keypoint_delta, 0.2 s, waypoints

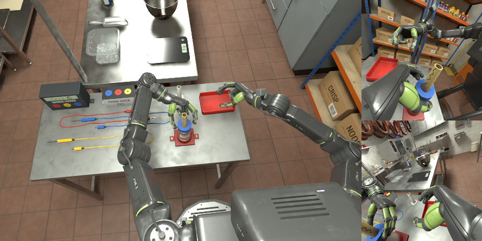R 155 810 496, -82 56 -7, -9 -1 100, 45, tips 15 17 124, 24 77 126, 6 77 125, -10 40 66, -22 39 59. L 4 854 404, 23 57 -79, -96 0 -28, 67, tips 15 -6 124, 24 -88 125, 6 -88 125, -10 -41 66, -21 -39 60. Base. Camera 995, -1 90 44, 100 1 0

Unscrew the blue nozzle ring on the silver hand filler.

R500500500500500504501500495t500500500i500500500m500500500r500500500l500500500 L501500500495499500496501497t500500500i500500500m500500500l500500499 B500500500
